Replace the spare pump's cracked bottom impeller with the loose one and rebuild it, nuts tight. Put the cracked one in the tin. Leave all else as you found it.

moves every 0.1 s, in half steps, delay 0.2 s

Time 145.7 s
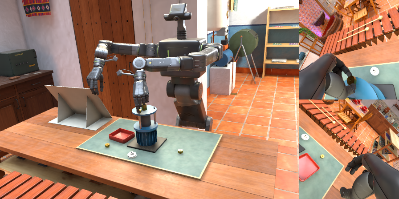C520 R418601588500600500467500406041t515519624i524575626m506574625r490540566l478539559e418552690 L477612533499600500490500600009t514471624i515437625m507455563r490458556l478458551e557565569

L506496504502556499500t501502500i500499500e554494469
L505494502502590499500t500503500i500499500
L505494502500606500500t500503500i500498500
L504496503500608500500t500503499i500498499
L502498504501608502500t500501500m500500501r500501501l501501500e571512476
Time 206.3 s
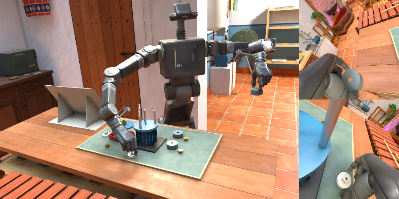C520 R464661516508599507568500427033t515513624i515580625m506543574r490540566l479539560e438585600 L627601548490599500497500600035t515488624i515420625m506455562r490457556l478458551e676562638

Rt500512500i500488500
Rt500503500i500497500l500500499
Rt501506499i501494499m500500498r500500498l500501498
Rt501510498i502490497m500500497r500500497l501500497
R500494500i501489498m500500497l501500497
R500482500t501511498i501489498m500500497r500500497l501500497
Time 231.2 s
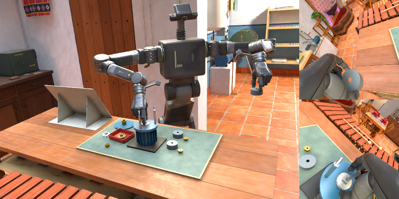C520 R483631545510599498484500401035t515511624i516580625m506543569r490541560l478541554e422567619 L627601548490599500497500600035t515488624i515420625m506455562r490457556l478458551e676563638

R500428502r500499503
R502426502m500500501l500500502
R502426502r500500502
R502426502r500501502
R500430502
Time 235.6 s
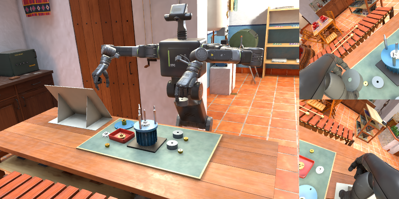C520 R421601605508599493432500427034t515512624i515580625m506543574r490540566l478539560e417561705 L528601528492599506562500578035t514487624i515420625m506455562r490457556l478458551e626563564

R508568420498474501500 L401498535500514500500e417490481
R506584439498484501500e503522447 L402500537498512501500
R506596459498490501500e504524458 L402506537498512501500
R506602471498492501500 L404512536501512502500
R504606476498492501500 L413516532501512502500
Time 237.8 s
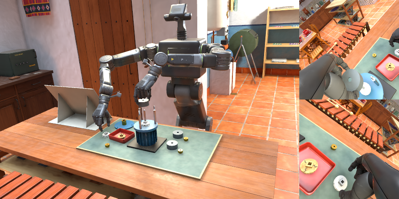C520 R422653576510599495456500410034t515512624i515580625m506543574r490540566l478539560e420578674 L483605545493599508577500564035t515487624i515420625m506455562r490457556l478458551e585563560

hold
R503510501 L502512504
R502524499 L503526505
R504538498500498500500 L504542504
R504542500 L504548500e500522500
R505536502 L504554500e500520500
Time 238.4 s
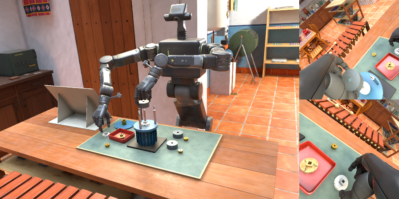C520 R422655576510599495456500410034t515512624i515580625m506543574r490540566l478539560e420579674 L483608545493599508577500564035t515487624i515420625m506455562r490457556l478458551e585565560

R503524501t500503500i500497500 L503552501
R501512502t500508500i500491500 L504554503
Rt500512500i500488500 L503550501
R503498501t500511500i500495500 L503550501
Rt500504500i500495500 L503548501
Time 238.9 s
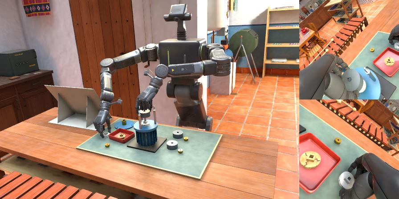C520 R422664576510599496457500410032t515514624i515579625m506543574r490540566l478539560e421584672 L483620545493599508577500564035t515487624i515420625m506455562r490457556l478458551e585571560

Rt500502499i501496499 L503538501
Rt501506498i502491498m500500498r500500498l501500498 L503526501t502491499i501509499
Rt501511498i502488498m500500497r500500497 Lt500497500i500503500
Ri501490498m500500497l501500497 L503502501t500501500i500499500
Rt501513498m500500497r500500497l501500497 L503498501t499501500i500499500
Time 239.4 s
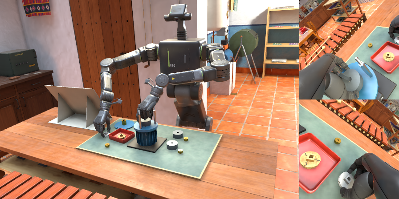C520 R422664576510599496457500410023t515518624i515571625m506543574r490540566l479539559e421584672 L483632545493599508577500564035t515487624i515420625m506455562r490457556l478458551e585577561

R503496501t502513498i501490498m500500497r500500497 L503496501t500502500i500498500
R503484501m500500497r500500497l501500498 L503482501t500502500i500498500
R503466501i501489498m500500497r500500497l500500498 L503466501t500505500i500494500m500501502r500501501l500501501
R504440500 L503448501t500506500i500494500m500501506r500501502e501470497
R510422497t501512498m500500497r500501497l500500498 L504436503t500504500r500502506l501502505e498460496
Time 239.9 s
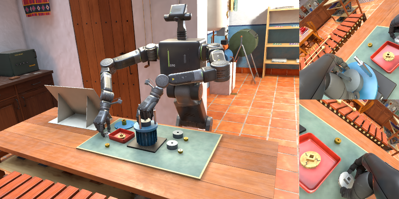C520 R422663576510599496457500410022t515520624i516570625m507543568r490540561l479539555e421583672 L483632545493599508577500564039t515490625i515417625m506455562r490457556l478458551e585577561

R524410490500498500500 L503428501m500500506r500501504
R539408485500494500500e497460490 L504428500m500500506r500503504l501502504
R549404478500492500500m500501498r499501499l500501499e500454482 L504426500r500502503l500501504
R556404474501490502500 L508428503500498500500m500501504r500501503l500500504
R561406474503490501500 L530442512500492500500
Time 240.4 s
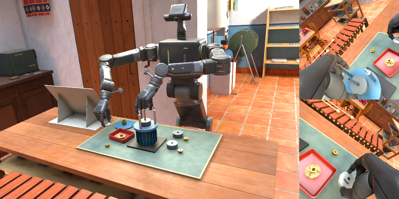C520 R426644574510599495458500409022t515520624i515570626m507543565r491541558l479539553e419575674 L483617545493599508577500564047t515495625i515411625m506456570r490460561l479461556e585568560

R561404474500490500500m500501499r500501499l500501499 L555456522500486500500m500500501r500499502
R563404474500492500500 L584472530500480500500
R563406474500492500500 L602488535500476500500
R566410472500490500500e519460457 L607508536500472500500r500500501
R572420469500490500500e524462453 L602530535502470499500
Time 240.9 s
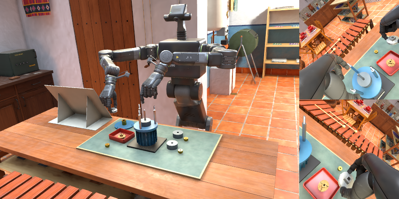C520 R440620566510599496466500406023t515520624i515570626m507545563r490542556l478541551e421565667 L493604548492599507571500571046t515495625i515411625m506456574r490460565l479461560e594562559

R583442461500488500500e532466442 L582560531502478499500
R592470457502486499500 L562586523501486497500
R598492454500484500500 L546600517501492497500
R597508457500484500500 L536604514502492499500e524548508
R592518461499484498500 L529610514500492500500e520550508
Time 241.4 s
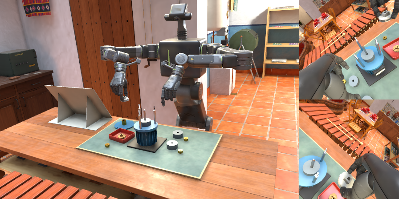C520 R460604557510599498476500403023t515520624i515570626m507545563r490542556l478541551e427557654 L516614555491599505554500584046t515495625i515411625m506456574r490460566l479461560e613566561

R582516464499486498500 L527606514500494500500e516552510
R563512473498490501500 L526600512500494500500e512552512
R541508484498494501500 L523588511500494500500e510546511
R518504496 L518566509e504534509
R504500500 L512544507500496500500
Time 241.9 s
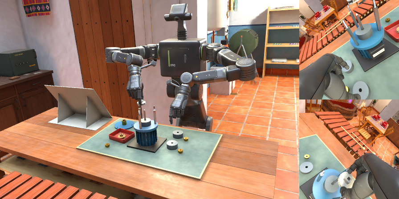C520 R481607546510599499488501401023t515520624i515570626m507545563r490542556l478541551e438559639 L524641558491599506549500587046t515495625i515411625m506456574r490460566l479461560e618579563

L504518504
hold
hold
hold
hold
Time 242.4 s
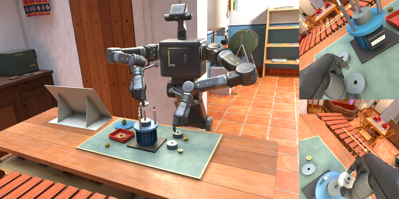C520 R484608544510599499489500401023t515520624i515570626m507545563r490542556l478541551e439559637 L527652559491599506547499588046t515495625i515411625m506456574r490460566l479461560e619585564

R500498504
R496498506 L497498504
hold
L496498502
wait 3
R498512501500498500500
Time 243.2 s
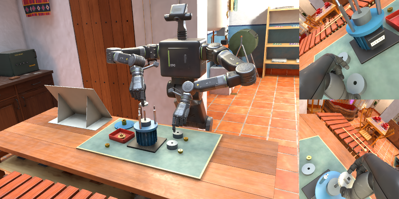C520 R483608545510599499489500401023t515520624i515570626m507545563r490542556l478541551e439559637 L526652559491599506547499588046t515495625i515411625m506456574r490460566l479461560e619585564

R497526499500496500500
R498532501
R500526500
R499524503
R499522503
R500528504e500508500
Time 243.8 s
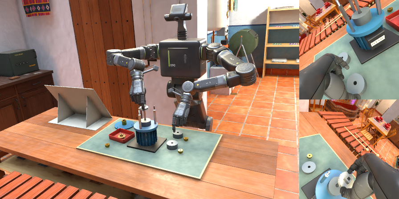C520 R483614544510599499491500400023t515520624i515570626m507545563r490542556l478541551e439563637 L526652559491599506547499588046t515495625i515411625m506456574r490460566l479461560e619585564

R499538503
R499544503 L501508502
R501548502 L501520502
R501540502 L501530502
R501526502t501509499i501491498r500501500l500501500 L501534502
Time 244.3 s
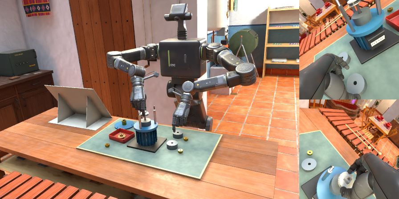C520 R483623545510599499491500400023t515520624i515570626m507545563r490542556l478541551e439566637 L526652559491599505547500588046t515495625i515411625m506456574r490460566l479461560e619585564

R499512503t500503500i500497500l500501500 L502530504
Rt500499500i500501500r500499500l500499500 L501522502t500498500i500503500
Rt500499500i500502500r500499500l500499500 L499510503t500493500i500509500
Rt500498500i500502500 Lt500489500i500512500
Rt500498500i500502500 Lt500490500i500505500
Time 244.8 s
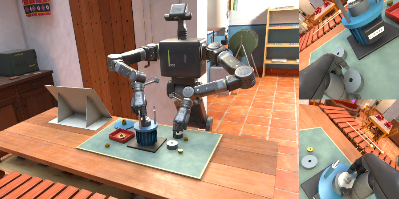C520 R483629544510599499491500400024t515518625i515571626m507545563r490542556l478542551e439570637 L527660559491599506547499588046t515495625i515412625m506456574r490460566l479461560e618589565

R499494503t500495500i500507500m500499502r500500501l501500501 Lt500502500
R501482502t500495500i500508500m500499505r500498503l501498503 Lt500498500i500505500m500500499
R501466502t500497500m500500506r500499506l501499505 Lt501494499i501510499m500500497r500500498l500500497
R502448504m500500506r500499504 Lt501489499i501512499r500500497l501500497
R500436504m500500506r500500503l500500502e498464501 L501496502t501489499i501510499m500500497
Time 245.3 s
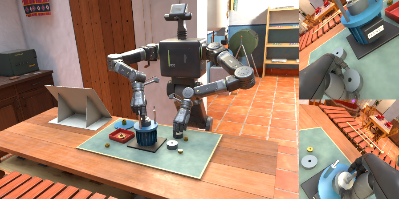C520 R483629545510599499491500400030t515515625i515577626m507545564r490541557l478541552e439570637 L526661559491599506547499588037t515489625i515418625m506456574r490460566l479461560e618590565

R499428503m500499505r500500502l500500502e498458501 L501484502t501487499i501512499m500500497r500500497l501499498
R499426503r500500502 L499466503t500487499m500500497r500500497l500500498
R498430510r500500502 L498442501m500500497l500500498e503466492
R494434523r500500502l500500502 L496424500m500500497r500500497l500500498e502456490
R485446552500502500500m500500501r500500502 L490408498499504498500e499452489
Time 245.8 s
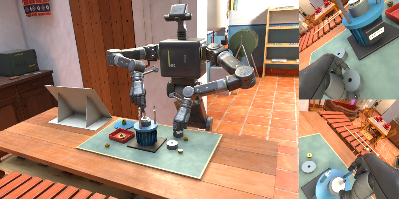C520 R483613545510599499491500400034t515513625i515581626m507544573r490540563l478539557e439561637 L527658559491599505547500589035t515489624i515421625m506456569r491460562l479460556e618589565

R480462581500506500500 L483402497499506498500t501487499m500500497r500499497l500499498e495454489
R476472601500506500500r500500501l501500501 L476392496500506500500e488446488
R474486606500506500500 L471392496500506500500m500500497r499499498l500499498e483446488
R476518601500506500500 L470390493500508500500e481442489
R480552586502504499500 L471394492500508500500
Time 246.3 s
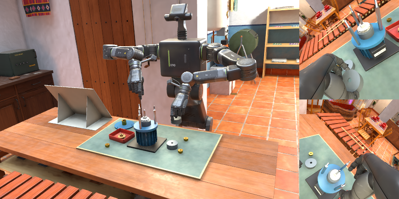C520 R480601559510599498488500401034t515513625i515581626m506543574r490540565l478539559e431554648 L524635558491599505549500587035t515488624i515421626m506456565r491460558l479460553e618577562

R486584563 L468392489500508500500m500499499r500498499l500499499
R491598540502502499500 L464398486500508500500
R494608529 L444416481500514500500
R495608527e494552514 L425440475500520500500
R495608527e495548513 L409472469500524500500
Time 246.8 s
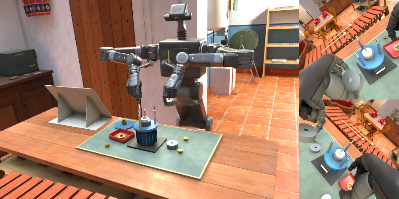C520 R476615578510599498484500401034t515513625i515581626m506543574r490540566l479539560e422562663 L515608555491599506555500583035t515488624i515421626m506455563r490458556l478458551e612563560

R495606527500502500500 L404500467498526501500
R497600526 L407516470498524501500
R497586521 L420518473499522503500e428510500
R499564516 L441514480499516503500
R499542512 L462510485499510503500
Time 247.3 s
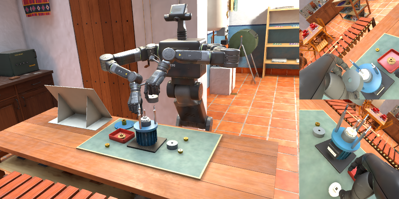C520 R475643584511599499483501401034t515513625i515581626m506543574r490540566l479539560e422576666 L493602548493599508571499571035t515488624i515421626m506455562r490458556l478458551e593561559

R501520506 L483506493
hold
L503498501498500501500
hold
hold
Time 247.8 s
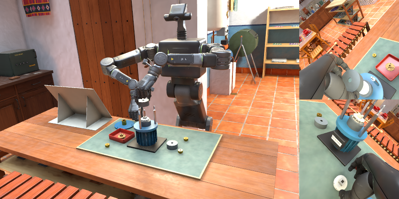C520 R474653587511599498483500401034t515513625i515581626m506543574r490540566l479539560e422582668 L483605545493599508577500564035t515488624i515421626m506455562r490458556l478458551e584563560

hold
hold
R504498500 L505500502
Lt502487499r500499500
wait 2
R500510500 L501510502
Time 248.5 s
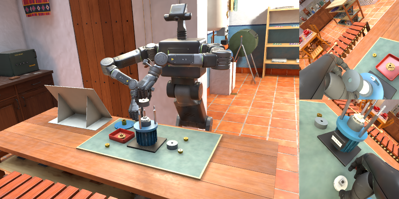C520 R474653586511599498483500401034t515513625i515581626m506543574r490540566l479539560e422582667 L483605545493599508577500564035t515488624i515421626m506455562r490458556l478458551e585563560

R500524500 L501524502
R501538502 L501540502
R501542502 L503546501
R503536501 L503550501
R503524501t500503500i500497500e505510493 L503550501
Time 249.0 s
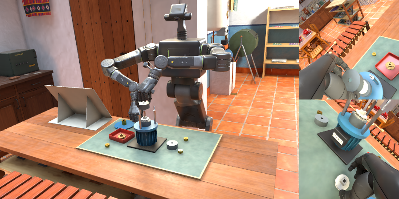C520 R474658586511599499483500401034t515513625i515581626m506543574r490540566l479539560e423584667 L483610545493599508577500564035t516488624i515421626m506455562r490457556l478458551e585565560

R503510501498502501500t500508500i500492500 L503548501
Rt500512500i500488500 L501546502
Rt500502500i500498500 L503534501e494514501
Rt500508499i500494499m500500499r500500499l500500499 L501524502t500490499i500509499e498506501
R500500500t500511498i501491498m500500497r500500497l500500497 L503510501500500500500t500497500i500503500
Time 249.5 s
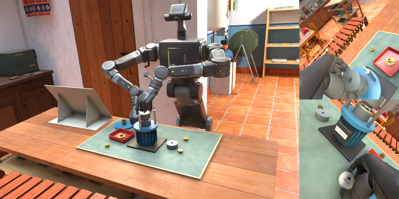C520 R474663586510599498482500402026t515517625i515574626m507543574r490540566l479539560e424587667 L483623545493599508577500564035t516488624i515421626m506455562r490457556l478458551e585572560

Rt500514497i501487497 Lt500501500i500499500
Rm500500497r500500497 L503498501t500501500
Rm500500497r500500497l501500498 L503496501t500502500i500498500
Rm500500497l501501498 L503484501t500502500i500498500
R501496502m500500497r500500497l501501498 L501470502t500506500i500493500m500501502r500501501l500501501
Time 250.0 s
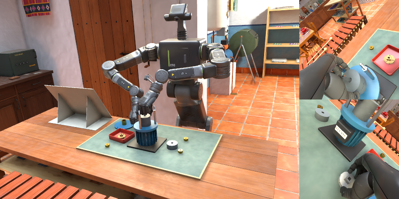C520 R474664586510599498482500402022t515520624i515571625m507544571r490540563l479539557e424587667 L483626545493599508577500564038t515490624i515419626m506455562r490457556l478458551e585573560

R501484502m500500497r500500497l500500498 L501450502i500493500m500501506r500500503
R503468501 L501438502t500503500m500501508r500501504l501502505
R502446499t501509499i501493499m500500497r499501498l500500498 L503430501m500501507r500503505l500501503
R504428498t501506500i501496500 L505432502m500500506r500502506l501501506
R505410491m500501499r499502500l500501499e491448495 L520436495
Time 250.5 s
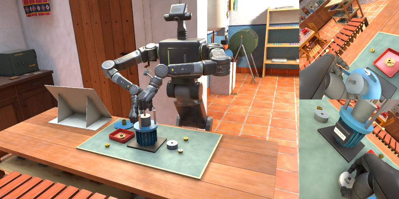C520 R474661586510599498482500402022t515521624i515571625m507544567r491540559l479540554e423586667 L483618545493599508577500564046t515495624i515412626m506456568r490457559l478459553e585569560

R505402488i501495499l500501500e495442489 L536446487r500499503l501501504
R506396481t500505499i501494499m500500501r500501501l500500501e499444485 L564466475500498500500m500500501r500500502l500500502
R511396477502498499500e501444484 L586484466500496500500l500500501e576492496
R512394474t500506499i501493499m500500501e505442482 L596510464e584504499
R509394473500498500500t500505499i500494499 L589536467500498500500
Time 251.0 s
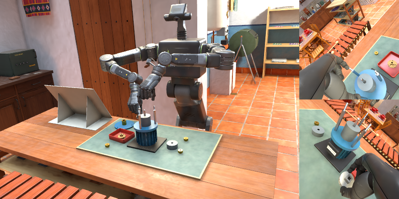C520 R474639584510599498482500402022t515521625i515572625m507544565r490542558l478541553e421574666 L490604542493599508576500565046t515495624i515411626m506456574r490459565l479461559e591563559

R509394473m500500501 L566568476502498499500
R509398469500498500500 L544586485
R513412449 L529600490
R518434429500496500500e534464443 L523604493e517546507
R524466412500494500500e543478430 L521604492e512542507
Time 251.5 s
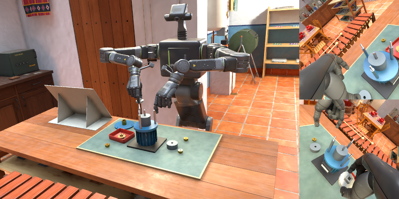C520 R477612576510599498484500401022t515520624i515572625m507544567r490542559l478540554e423560661 L508616534493599508575500566046t515495624i515411626m506457574r490460566l479461559e608569560

R526494404500494500500 L523602493498498501500e511542508
R525514410500496500500t500507499i501493499 L521594494e508540507
R521518421498496501500t500508499i501492499m500500499 L518582496
R514516442t501510498i502491498m500501498r500501499l500501499 L513560498
R509510464t501511498i502490498m500500497r500501498l500501498 L507538501
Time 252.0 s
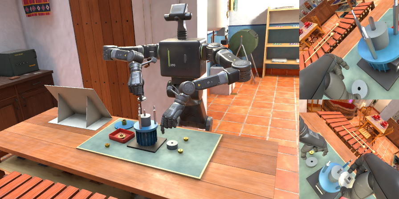C520 R482605554511599500488501401022t515520624i515572625m507544567r490542559l478540554e433556644 L514642531493599508574500567046t515495624i515411626m506457574r490460566l479461559e611580562

R504504485t501512498i501489498m500501498 L503516501
Rt501508499i501492499m500500498r500501498 L499504503
Rt500505499i500495499m500500501r499500500l501500500
Rr500499501l501500501
Rm500500502r500499502l501499502
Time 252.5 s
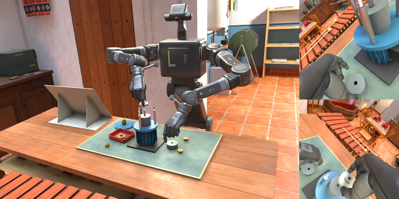C520 R484608545510599499489500401022t515521624i515572625m507545564r490543557l478541552e439559637 L516652530493599508574500567046t515495624i515411626m506457574r490460566l479461559e612585563

Rt501506499m500500502 L501498502
R499498503
R497498504
hold
hold
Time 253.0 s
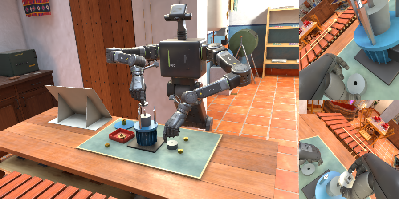C520 R484608545510599499489500401023t515520624i515572625m507544566r490542559l479541553e439559637 L516652530493599508574500567046t515495624i515411626m506457574r490460566l479461559e612585563

hold
R500512504500498500500
R500526504 L499500503
R499532503500498500500 L502508504
R500526500 L502518504
R501524502 L504528503
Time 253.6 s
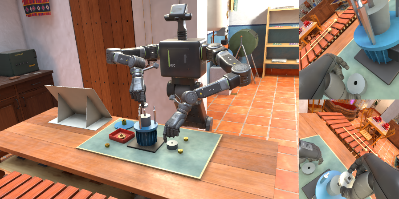C520 R483611545510599499490500401023t516520624i515572625m507544566r490542559l479540553e439560637 L516652530493599507574500567046t515495624i515411626m506457574r490460566l479461559e612585563

R500522504 L501532502
R499524503 L501530502
R499530503e503512496 L499522503t499498500i500502500
R499528503e503512496 L499510503t499492500i500507500
R499522503t500504500i501496500r500500501e503508496 Lt500489500i500511500
